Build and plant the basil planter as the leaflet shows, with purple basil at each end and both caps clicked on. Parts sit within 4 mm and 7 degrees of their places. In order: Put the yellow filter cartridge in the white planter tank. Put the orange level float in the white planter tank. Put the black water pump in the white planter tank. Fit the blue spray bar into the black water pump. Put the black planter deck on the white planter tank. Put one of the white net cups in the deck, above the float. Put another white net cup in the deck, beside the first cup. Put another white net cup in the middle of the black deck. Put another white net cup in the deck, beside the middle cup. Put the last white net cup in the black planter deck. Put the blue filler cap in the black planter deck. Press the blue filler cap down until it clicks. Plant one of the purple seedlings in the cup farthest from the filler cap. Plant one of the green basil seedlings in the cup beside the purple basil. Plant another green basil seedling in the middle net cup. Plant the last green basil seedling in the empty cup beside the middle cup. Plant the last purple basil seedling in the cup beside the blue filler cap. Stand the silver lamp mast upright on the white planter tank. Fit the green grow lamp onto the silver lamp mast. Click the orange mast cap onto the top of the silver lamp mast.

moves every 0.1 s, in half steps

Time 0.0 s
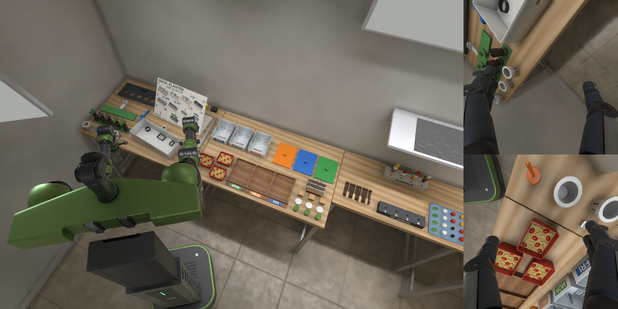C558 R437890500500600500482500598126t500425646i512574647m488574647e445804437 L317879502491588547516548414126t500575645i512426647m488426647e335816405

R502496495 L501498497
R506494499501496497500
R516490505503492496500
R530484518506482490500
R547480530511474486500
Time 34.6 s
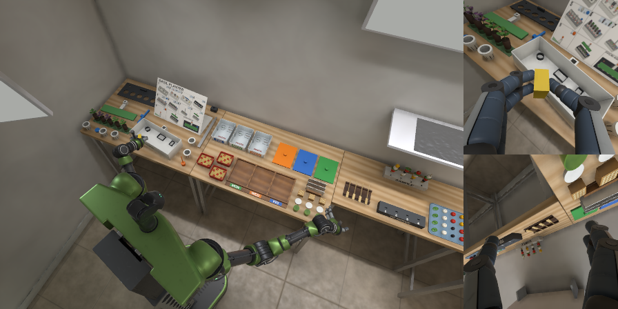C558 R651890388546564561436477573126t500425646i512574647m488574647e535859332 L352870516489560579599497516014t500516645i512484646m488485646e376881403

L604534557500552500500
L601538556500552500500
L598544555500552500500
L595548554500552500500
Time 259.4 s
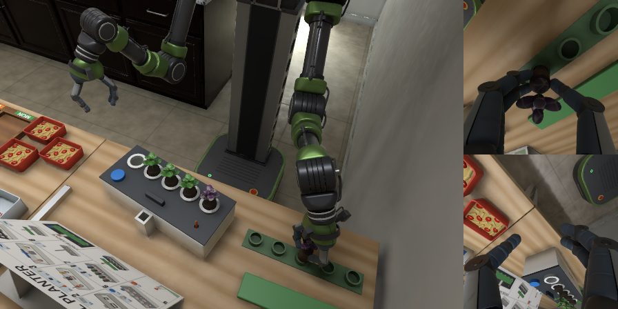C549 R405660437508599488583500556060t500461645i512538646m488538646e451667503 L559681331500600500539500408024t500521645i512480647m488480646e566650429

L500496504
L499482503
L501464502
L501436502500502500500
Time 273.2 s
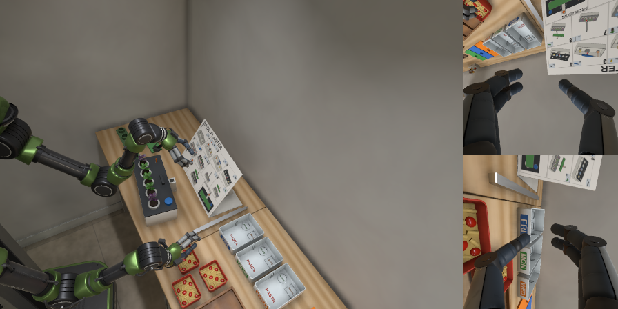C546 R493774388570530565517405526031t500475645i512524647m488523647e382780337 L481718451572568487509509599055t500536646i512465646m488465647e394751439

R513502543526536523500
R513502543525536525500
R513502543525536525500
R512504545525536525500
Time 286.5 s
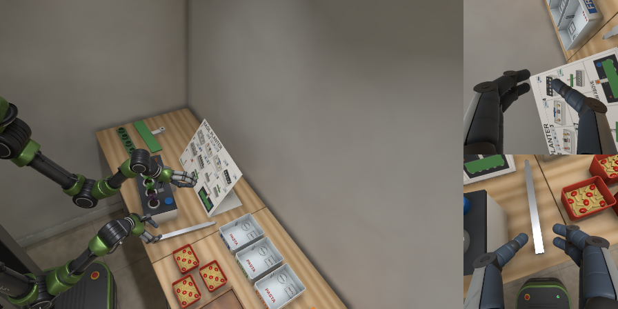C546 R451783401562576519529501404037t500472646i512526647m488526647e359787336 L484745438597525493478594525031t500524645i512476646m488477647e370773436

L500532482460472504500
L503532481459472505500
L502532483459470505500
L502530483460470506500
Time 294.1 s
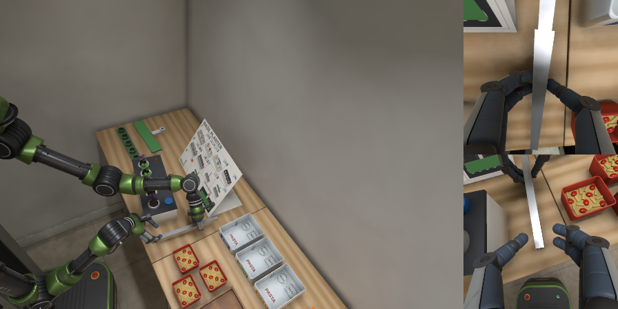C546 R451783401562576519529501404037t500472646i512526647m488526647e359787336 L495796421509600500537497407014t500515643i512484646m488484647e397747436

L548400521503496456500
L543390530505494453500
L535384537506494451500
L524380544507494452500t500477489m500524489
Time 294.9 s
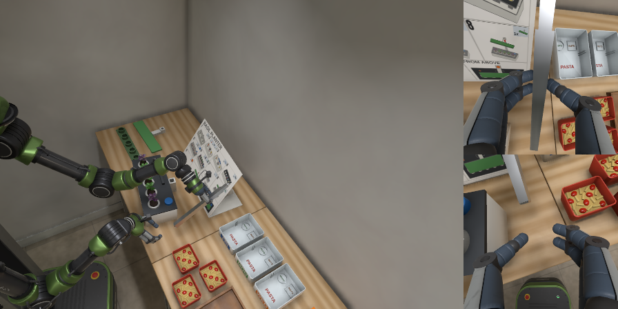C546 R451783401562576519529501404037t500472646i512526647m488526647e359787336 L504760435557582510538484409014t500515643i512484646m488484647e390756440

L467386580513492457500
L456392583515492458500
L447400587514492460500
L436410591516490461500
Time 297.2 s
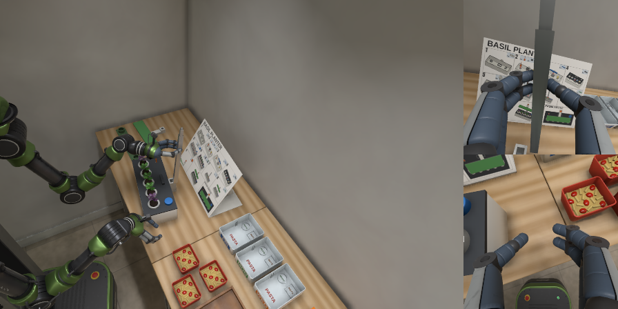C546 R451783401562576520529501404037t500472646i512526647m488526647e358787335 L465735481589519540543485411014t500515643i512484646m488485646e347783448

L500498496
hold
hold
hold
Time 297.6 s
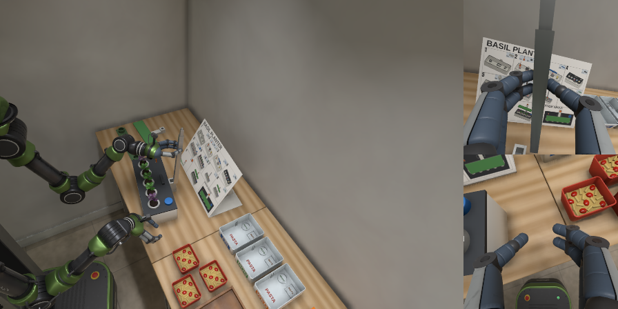C546 R451783401562576520529501404037t500472646i512526647m488526647e358787335 L465735480589519540543485411014t500515643i512484646m488485646e347783447

L488502510
L477508522
L467512532500498500500
L463514535
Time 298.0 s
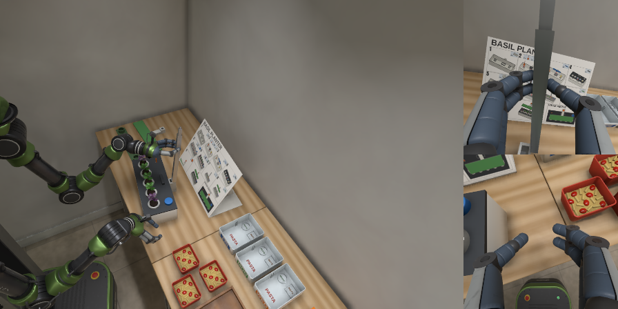C546 R451783401562576520529501404037t500472646i512526647m488526647e358787335 L462737484589519541544485411014t500515643i512484646m488485646e345783448

L470516527
L480520517500498500500
L489522508t500478490m500524488
L495520502
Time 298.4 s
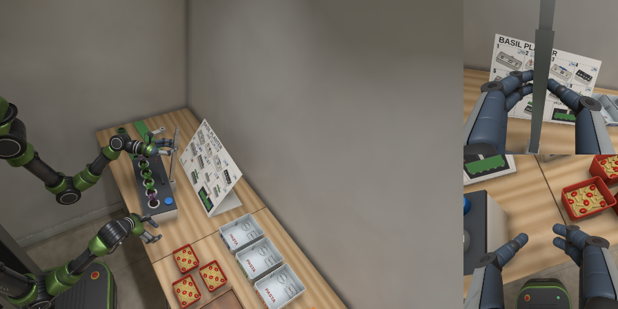C546 R451783401562576520529501404037t500472646i512526647m488526647e358787335 L459740487589519541544485412014t500515644i512484646m488485646e341784447

L498514499
hold
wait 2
L499498497
L498494499
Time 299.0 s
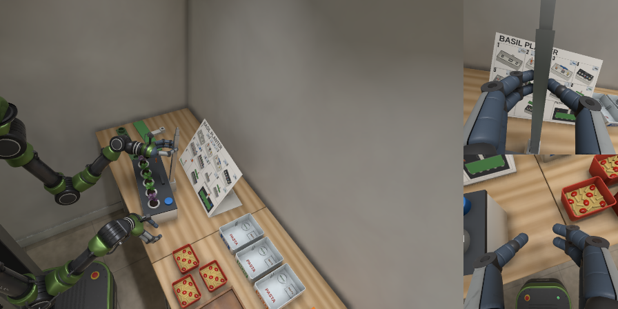C546 R451783401562576520529501404037t500472646i512526647m488526647e358787335 L459741487589519542545485412014t500516644i512485646m488485646e340784447

hold
L499494502
L500496504
L501498507
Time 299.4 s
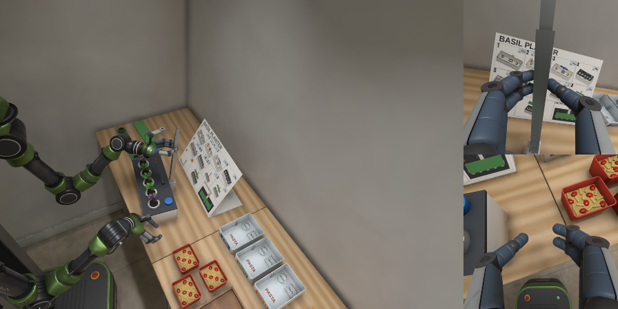C546 R451783401562576520529501404037t500472646i512526647m488526647e358787335 L459740487589519542545485412014t500516644i512485646m488485646e341784447

L502500510
L503500508
L500502504
L497502496504500497500
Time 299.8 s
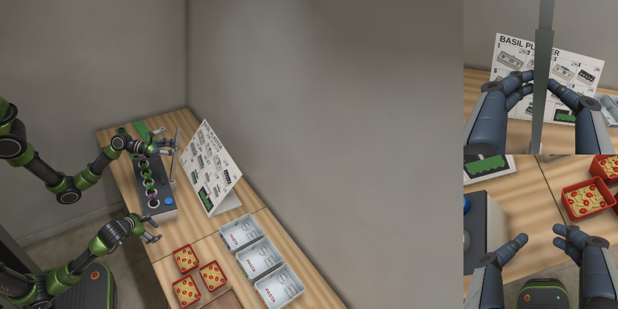C546 R451783401562576520529501404037t500472646i512526647m488526647e358787335 L460741489589520541545484412014t500516644i512485646m488485646e342784448

L489502478512500495500
L481500458523500492500
L476502447529500488500
L474502441532500487500
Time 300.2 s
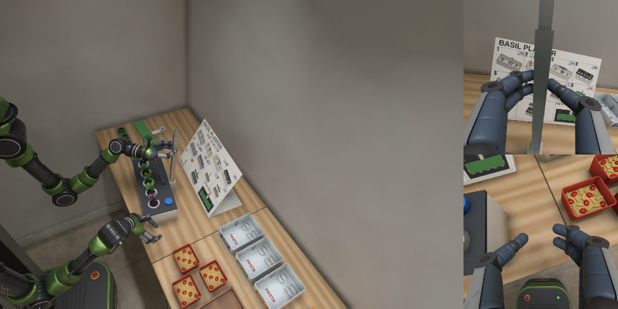C546 R451783401562576520529501404037t500472646i512526647m488526647e358787335 L458741484589512543544491411014t500516644i512485646m488485646e337785444

L477504449526500489500
L481504458523500492500
L487502473
hold
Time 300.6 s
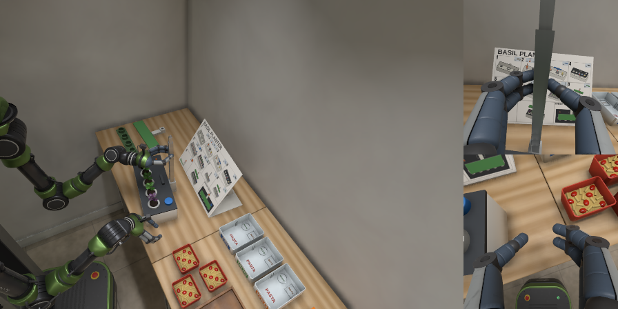C546 R451783401562576520529501404037t500472646i512526647m488526647e358787335 L455742477590502544544500410014t500516644i512485646m488485646e330787440

hold
hold
hold
L497512496
L497526496
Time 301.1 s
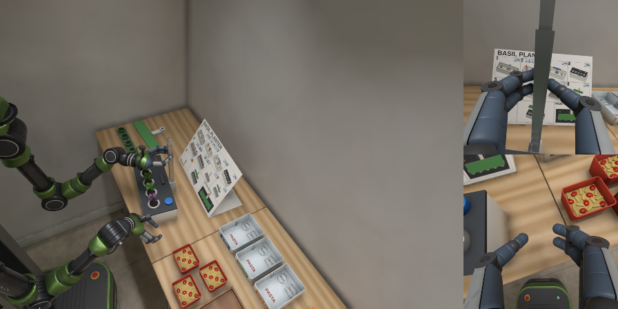C546 R451783401562576520529501404037t500472646i512526647m488526647e358787335 L455742477590501544544501410014t500516644i512485646m488485646e329787440

L497544496
L497556496
L496560498
L498556499
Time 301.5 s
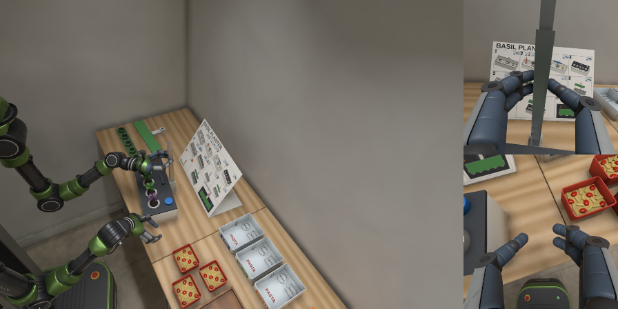C546 R451783401562576520529501404037t500472646i512526647m488526647e358787335 L455750476590501544544501410014t500516644i512485646m488485646e325787438

L498548499
L498536499
L496522498
hold
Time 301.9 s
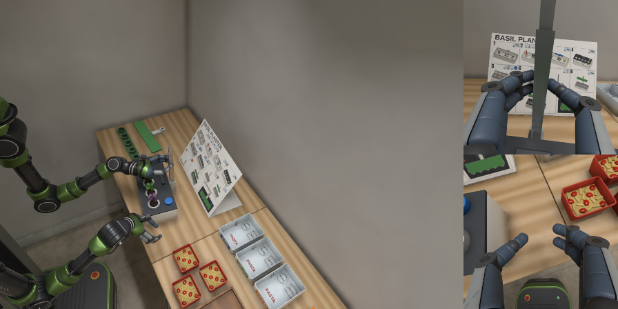C546 R451783401562576520529501404037t500472646i512526647m488526647e358787335 L455757476590501544544501410014t500516644i512485646m488485646e322787437

hold
L498502499
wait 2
L498500499500500500500t500483493i500517493m500518492
L498498499t500494498i500506498m500506498
Lt500501500i500499500m500499500
L496498498t500502500i500498500m500498500
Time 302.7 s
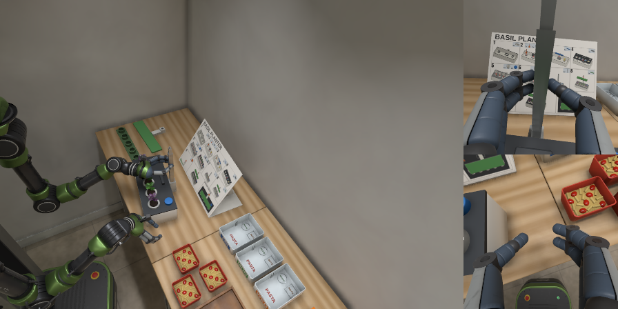C546 R451783401562576520529501404037t500472646i512526647m488526647e358787335 L455757476590501544544501410016t500517644i512484646m488484646e322787437

L486500493t500503500i500497500m500497500
L472500485t500504500i500496500m500496500
L458500478t500513500i500488500m500487500
L449498477t500514501i500486500m500486500
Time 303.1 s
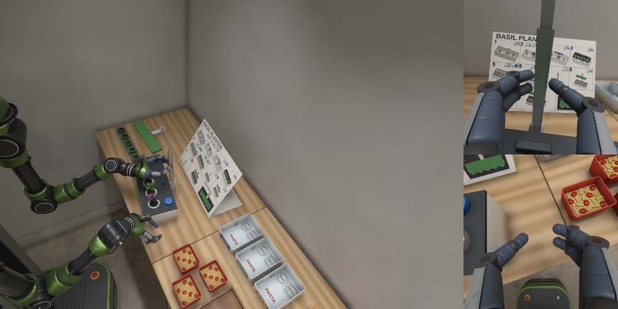C546 R451783401562576520529501404037t500472646i512526647m488526647e358787335 L452757475590501544544501410027t500523644i512479646m488479646e319788435

L444496486499500502500m500488500
L442492503496500507500
L430492533493498514500
L419494564489496521500
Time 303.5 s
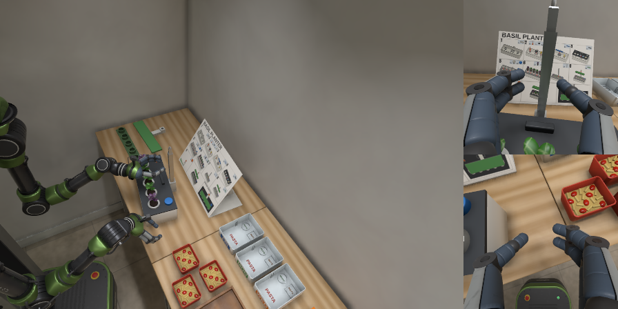C546 R451783401562576520529501404037t500472646i512526647m488526647e358787335 L443757475590505544544501410049t500533645i512468646m488468646e312787432

L412496589486496527500
L411498605484494530500
L418498617483494532500
L426500624483494532500
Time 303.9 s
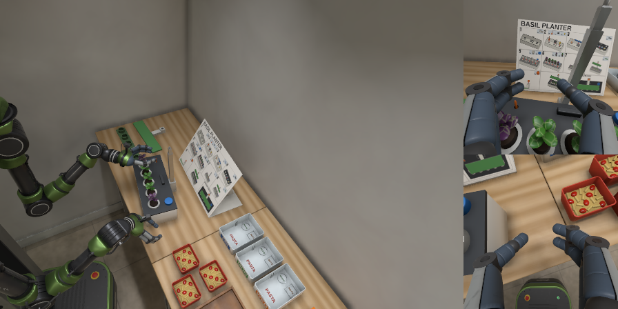C546 R451783401562576520529501404037t500472646i512526647m488526647e358787335 L429757490587521545546501411049t500534645i512468646m488467646e315787432

L435502631483494532500
L444504636483494532500
L454506639483494532500
L460506640483494532500
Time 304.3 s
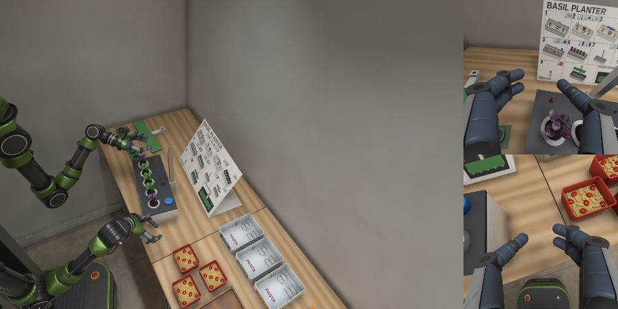C546 R451783401562576520529501404037t500472646i512526647m488526647e358787335 L420758511580540544548500412049t500534645i512467646m488467646e326787445

L468508642482494534500
L475510643481494533500
L482514642481494531500
L488518643481494531500
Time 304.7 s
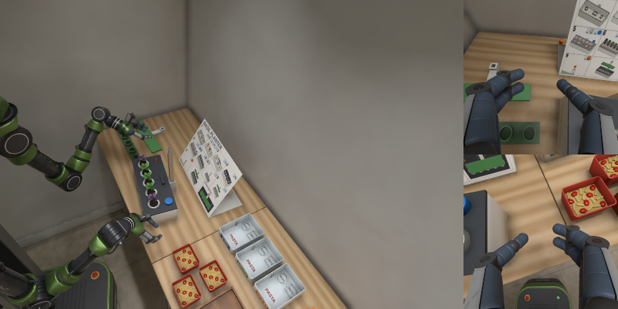C546 R451783402562576520529501404037t500472646i512526647m488526647e358787335 L416761534571557541550500413049t500534645i512467646m488467646e335781466

L493522641481494531500
L498526641481494531500
L504532638481494531500
L510538636481494531500
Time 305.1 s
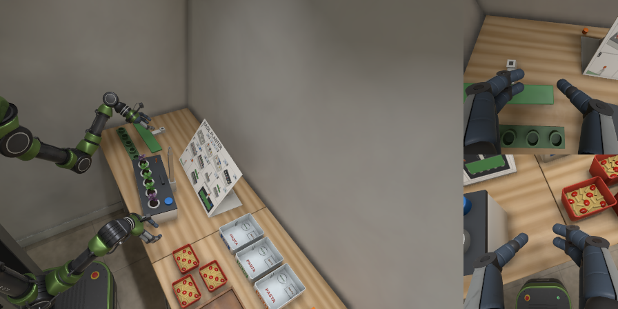C546 R451783402562576520529501404037t500472646i512526647m488526647e358787335 L416766556559572536552500415049t500534645i512467646m488467646e342770485

L515548630481494531500
L518560625482494529500
L520574608482494529500
L519586589483496527500
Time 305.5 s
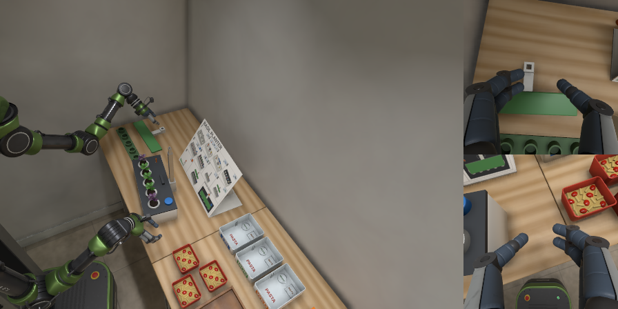C546 R451783402562576520529501404037t500472646i512526647m488526647e358787335 L418775577545585529555499416049t500534645i512467646m488467646e349755501

L514582559487496525500
L507572533491498518500
L502548513494498511500
hold
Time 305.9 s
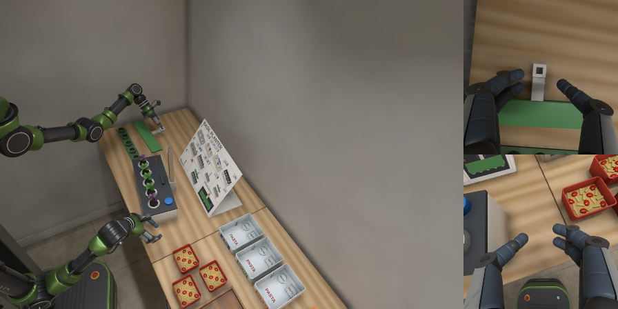C546 R451783402562576520529501404037t500472646i512526647m488526647e358787335 L420788585535591523556499417049t500534645i512467646m488467646e354743508

hold
hold
hold
hold
L497516496502500501500
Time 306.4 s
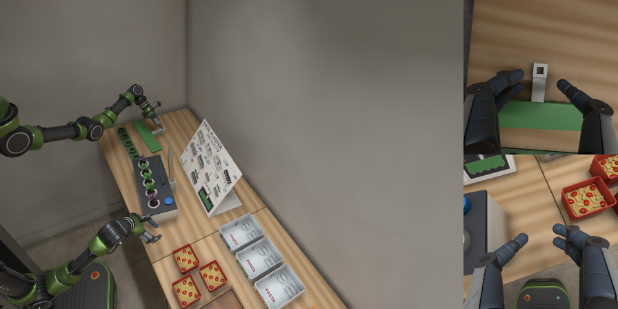C546 R451783402562576520529501404037t500472646i512526647m488526647e358787335 L420789585534591523556500417049t500534645i512467646m488467646e354742509

L495538497
L493558496
L493566496
L495562497
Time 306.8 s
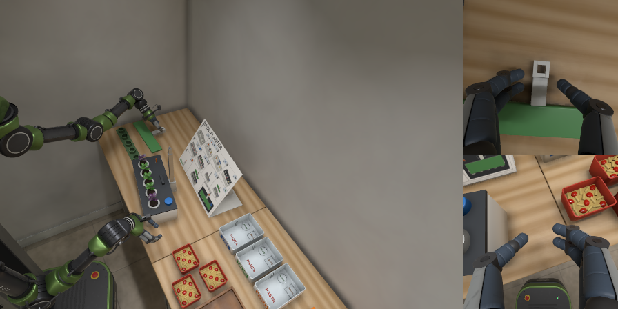C546 R451783402562576520529501404037t500472646i512526647m488526647e358787335 L419796585534591523556500417049t500534645i512467646m488467646e354743508

L496550495
L497530496
hold
hold
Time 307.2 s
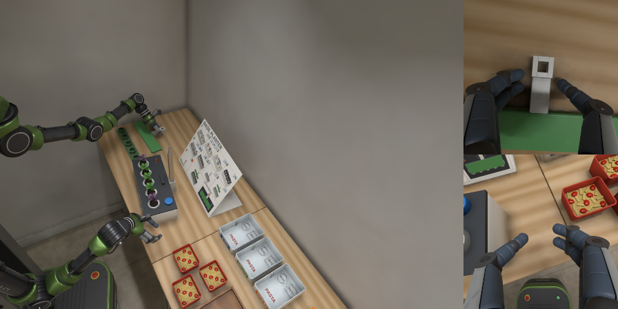C546 R451783402562576520529501404037t500472646i512526647m488526647e358787335 L419803585534591523556500417049t500534645i512467646m488467646e354742508

hold
hold
Lt500492500i500508500m500508500
Lt500488500i500511500m500512500
Lt500488500i500511500
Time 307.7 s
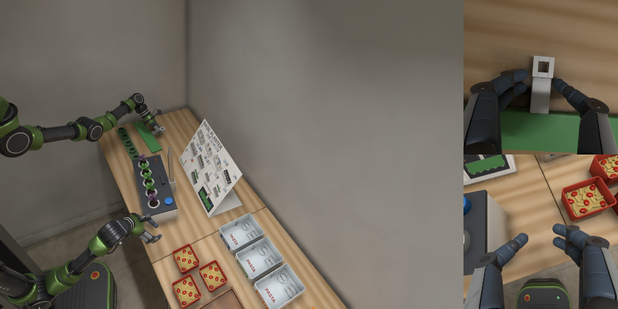C546 R451783402562576520529501404037t500472646i512526647m488526647e358787335 L419803585533591524556501417034t500525645i512475646m488473646e354742509

Lt500489500i500511500m500512500
Lt500499500i500499500m500503500
Lt500494498i500504499m500504499
Lt500483492i500512495m500511496
Lt500473486i500521492m500519492
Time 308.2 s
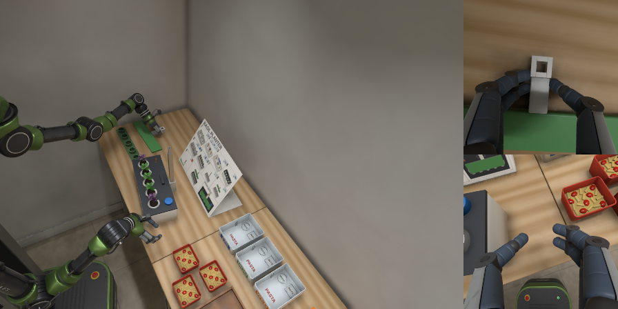C546 R451783402562576520529501404037t500472646i512526647m488526647e358787335 L419803585533591524556501417024t500520645i512478646m488478646e354742509

Lt500475487m500519492
Lt500475488i500523492m500521492
hold
hold
R499480497 L499482497
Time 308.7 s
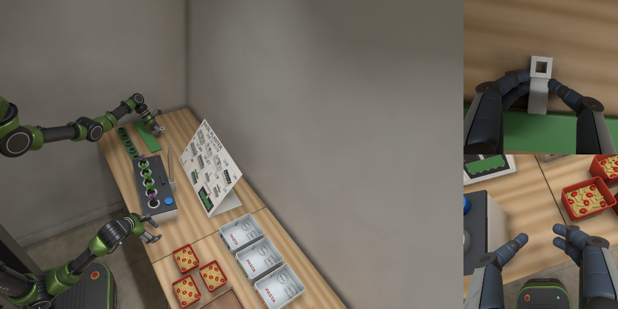C546 R451783402562576520529501404037t500472646i512526647m488526647e358787335 L419803585533591524556501417022t500518644i512479646m488479645e354742508

R499460497 L499464497500498500500
R499444497 L500438496500496500500
R499440497 L503416490500492500500t500478490i500521492m500520493
R497454496 L514396473500488500500t500484494i500516495m500515495
